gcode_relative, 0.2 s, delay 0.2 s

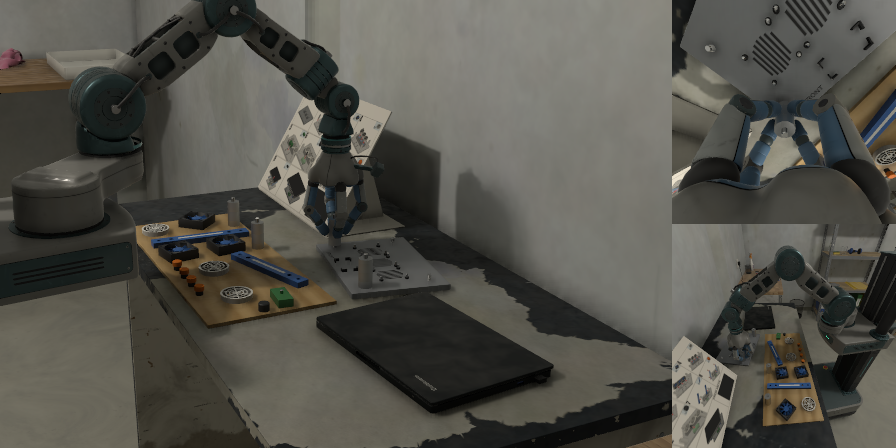R 626 60 58, 0 0 -100, -93 36 0, 20, tips 0 -18 157, 19 0 158, 0 21 157, -20 0 157. Base. Camera -310 -1392 641, 51 80 -32, 84 -54 1

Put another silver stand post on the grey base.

G91 G1 X0.7 Y-0.3 Z3.7 A0.0 B0.0 C0.0 S5.1
